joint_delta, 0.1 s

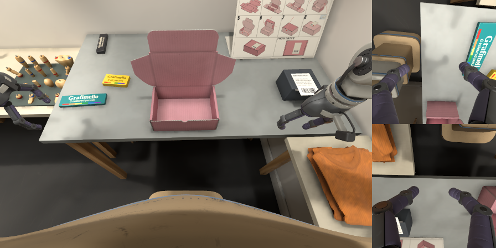R joints 119 50 -118 134 -73 3 81, 313 -306 157, 11 0 -99, -1 100 0, 50, tips 0 -34 146, 0 33 146. L joints 116 63 -128 89 -69 20 -56, 377 456 127, 3 -17 -98, 99 14 0, 84, tips 0 51 146, 0 -50 146. Torso joints 512. Base. Head 0 60. Camera 82 1 565, 50 0 -87, 0 -100 0

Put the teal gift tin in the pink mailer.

R501500500502500500502501t500500500i500500500 L501501500502499499500501t500500500i500500500 B533501488 E500499
